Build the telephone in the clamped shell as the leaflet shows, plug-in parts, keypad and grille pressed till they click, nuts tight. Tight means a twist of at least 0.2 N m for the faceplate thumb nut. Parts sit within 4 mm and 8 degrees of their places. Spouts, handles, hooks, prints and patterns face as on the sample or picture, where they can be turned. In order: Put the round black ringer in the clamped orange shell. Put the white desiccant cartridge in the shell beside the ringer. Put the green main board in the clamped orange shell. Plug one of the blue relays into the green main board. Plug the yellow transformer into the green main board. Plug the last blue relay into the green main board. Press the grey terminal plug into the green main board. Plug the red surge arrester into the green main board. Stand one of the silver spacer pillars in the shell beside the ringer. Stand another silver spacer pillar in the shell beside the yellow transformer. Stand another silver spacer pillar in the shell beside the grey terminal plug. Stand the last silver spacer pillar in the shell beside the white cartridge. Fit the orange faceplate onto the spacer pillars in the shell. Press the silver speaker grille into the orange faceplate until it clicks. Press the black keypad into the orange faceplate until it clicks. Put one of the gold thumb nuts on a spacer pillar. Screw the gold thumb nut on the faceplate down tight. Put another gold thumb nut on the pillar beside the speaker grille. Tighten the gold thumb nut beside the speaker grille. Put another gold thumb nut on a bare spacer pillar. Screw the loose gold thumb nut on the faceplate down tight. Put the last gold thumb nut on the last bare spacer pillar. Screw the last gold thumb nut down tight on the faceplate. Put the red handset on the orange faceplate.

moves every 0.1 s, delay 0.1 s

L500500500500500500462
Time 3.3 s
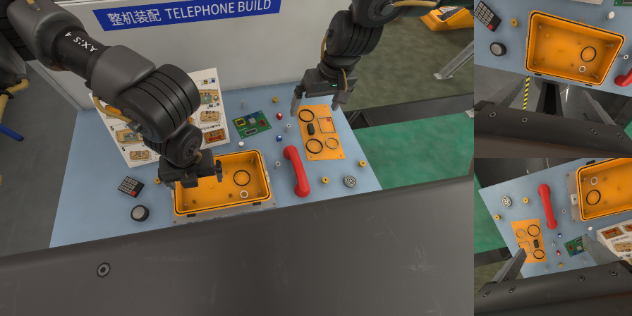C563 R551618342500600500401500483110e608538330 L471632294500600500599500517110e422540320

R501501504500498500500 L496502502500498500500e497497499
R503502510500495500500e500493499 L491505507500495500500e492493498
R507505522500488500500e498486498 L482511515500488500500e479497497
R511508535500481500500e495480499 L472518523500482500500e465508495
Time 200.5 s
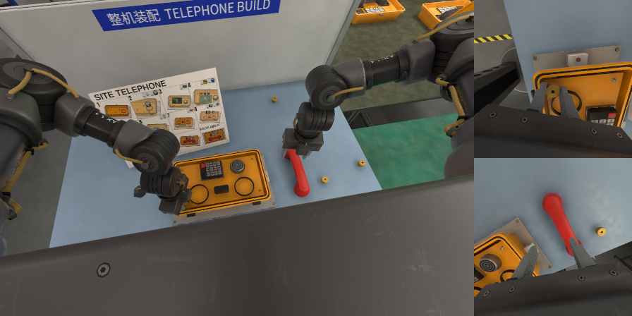C563 R546663330500600500600500491062e600564334 L453672291500600500537500593026e404573315

L501501499500567500500
L501501499500567500500e507493504
L501501499500562500500
L501501499500550500500
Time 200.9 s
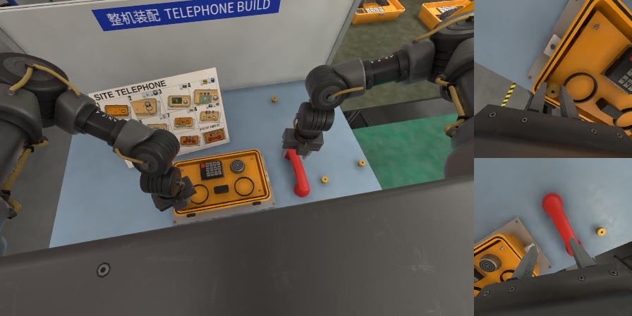C563 R546663330500600500600500491062e600564334 L453672291500600500595500532026e406571316

L501501499500533500500
L501501499500517500500
hold
hold
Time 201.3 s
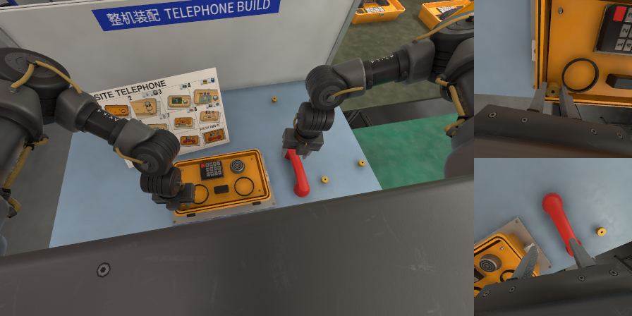C563 R546663330500600500600500491062e600564334 L453672291500600500600500503026e407570316

hold
L500500500
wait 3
L500501499500488500510
L501501499500474500508
L501501500500455500500
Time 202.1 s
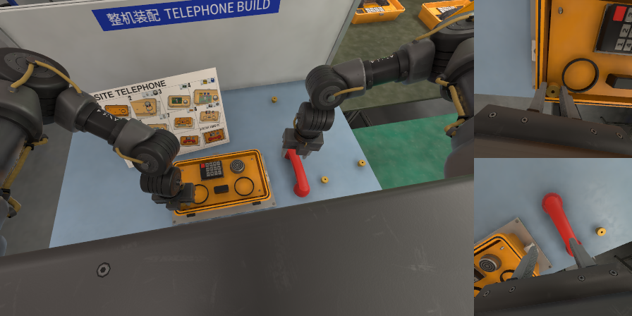C563 R546663330500600500600500491062e600564334 L453672291500600500600500507026e407570316

L500500501500443500500
L499500501500435500500
L500500500500434500500e497504498
L500500500500434500500
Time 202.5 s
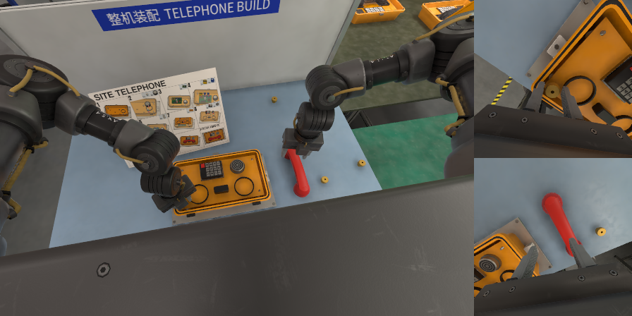C563 R546663330500600500600500491062e600564334 L453672291500600500564500577034e404573315

L500500500500434500500
L499500500500433500500
L499500500500433500500e498505497
L499500499500433501500
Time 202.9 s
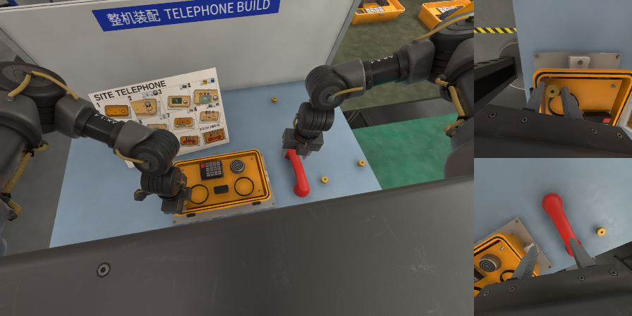C563 R546663330500600500600500491062e600564334 L453673291500600500493500600034e403575314

L500500499500433500500
L501499500500433500500
L500500500500433500500e498503498
L500500500500433501500
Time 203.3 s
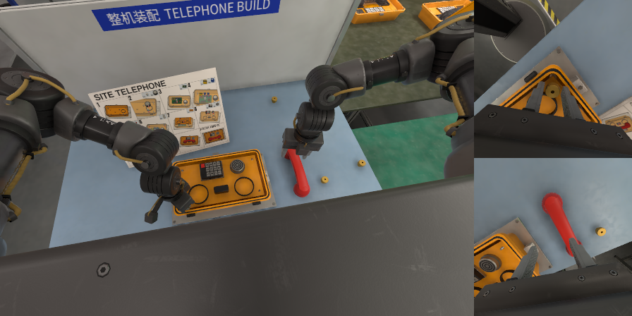C563 R546663330500600500600500491062e600564334 L453672291500600500418500558034e401577313

L499500500500433501500
L500500500500433500500
L500500499500433500500
L500500499500434500500
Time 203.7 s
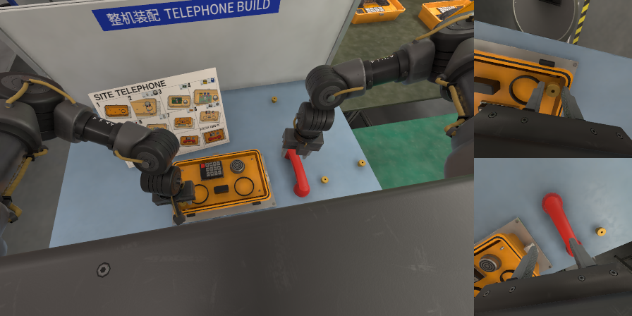C563 R546663330500600500600500491062e600564334 L453672291500600500404500473034e401579312

L500500500500434501500e501503499
L500500500500434501500
L500499500500433501500e504496503
L500500500500434500500e504492504
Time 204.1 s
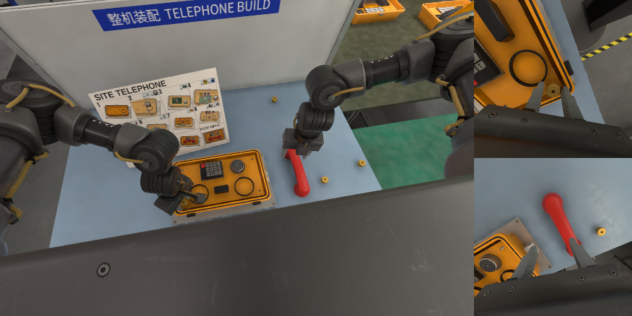C563 R546663330500600500600500491062e600564334 L453673291500600500470500404034e400581311

L500499500501433500500
L500500500500433500500
L500500499500435500500
L500500500500446500500
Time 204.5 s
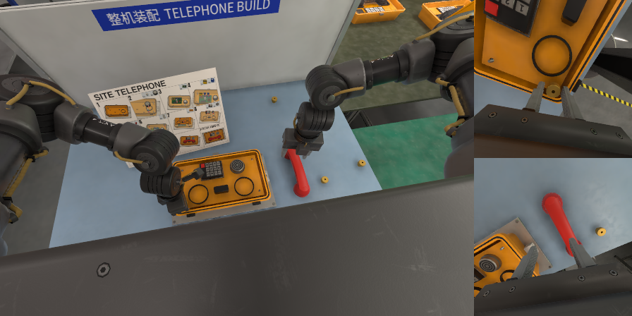C563 R546663330500600500600500491062e600564334 L453672291500600500555500417034e400580311

L500500500500459500500e500500500
L500500500500477500500
hold
hold
